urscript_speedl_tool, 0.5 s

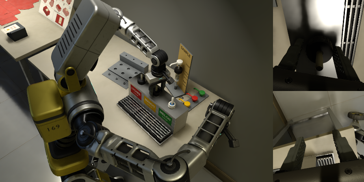R 273 818 505, 0 100 0, -76 0 -65, 50. L 100 893 867, 0 100 0, -91 0 -42, 54. Base. Camera 1062, 0 72 70, 100 0 0

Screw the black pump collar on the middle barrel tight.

speedl(in_tool([0.000, 0.000, 0.000, 0.00, 0.00, 0.00]), a=5) # right
rq_move(140) # right
speedl(in_tool([0.001, 0.000, 0.001, 0.00, 0.00, 0.75]), a=5) # left
rq_move(163) # left
set_base([0.000, 0.000, 0.000])
